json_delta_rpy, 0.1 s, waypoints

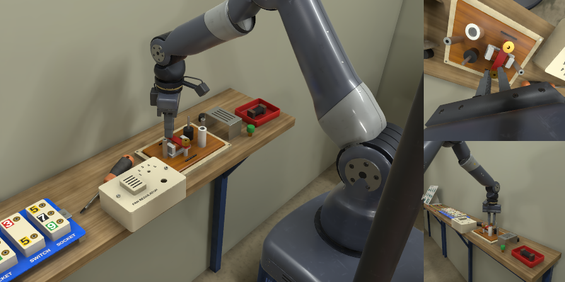R 560 101 66, 1 1 -100, -74 67 0, 17. Base. Camera -242 671 720, 61 -55 -57, -64 -76 4

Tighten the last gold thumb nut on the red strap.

{"arm": {"position": {"x": 0.0, "y": -0.4, "z": 0.1}, "rotation": {"roll": 0.1, "pitch": 0.7, "yaw": -42.6}, "grip": 0.00}, "base": {"forward": 0.8, "left": 0.1, "turn_left": 0.0}}
